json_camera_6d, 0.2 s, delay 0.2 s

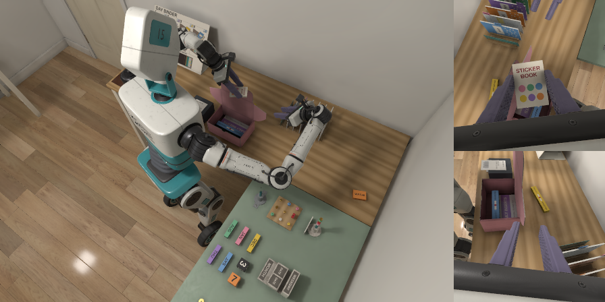R 247 -179 1408, -47 -14 87, 74 -60 30, 36. L 57 -277 1385, 54 47 70, -11 86 -50, 55. Base. Camera 1382, -6 -51 -86
{"right": {"position": [0.247, -0.179, 1.408], "rotation": [-0.478, -0.790, -0.384, 0.744, -0.597, 0.301], "gripper": 0.036}, "left": {"position": [0.057, -0.277, 1.385], "rotation": [0.835, -0.196, -0.514, -0.106, 0.859, -0.500], "gripper": 0.055}, "base": [0.000, 0.000, 0.000]}

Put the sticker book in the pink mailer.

{"right": {"position": [0.247, -0.179, 1.408], "rotation": [-0.478, -0.790, -0.383, 0.744, -0.597, 0.301], "gripper": 0.036}, "left": {"position": [0.023, -0.212, 1.449], "rotation": [0.819, -0.063, -0.570, -0.270, 0.835, -0.480], "gripper": 0.045}, "base": [0.000, 0.000, 0.000]}
